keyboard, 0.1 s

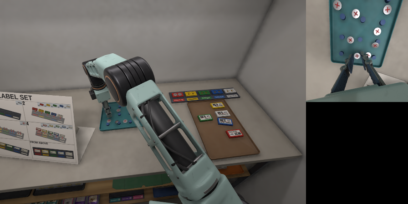R -251 603 530, 0 100 0, 51 0 -86, 27. Base. Camera 639, 0 70 71, 100 0 0

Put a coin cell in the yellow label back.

> x9
